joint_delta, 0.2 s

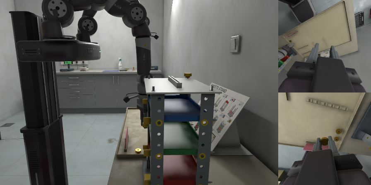R joints -18 65 36 76 1 2 -5, 387 -80 113, 1 0 -100, 37 -93 0, 26. L joints 19 20 17 113 0 30 126, 386 302 419, 0 0 -100, 57 82 0, 39. Torso joints 982. Base. Camera 368 -927 444, -1 98 -20, 100 1 -1

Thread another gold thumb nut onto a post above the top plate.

R502365511604469526489474 L500499500501500499500500
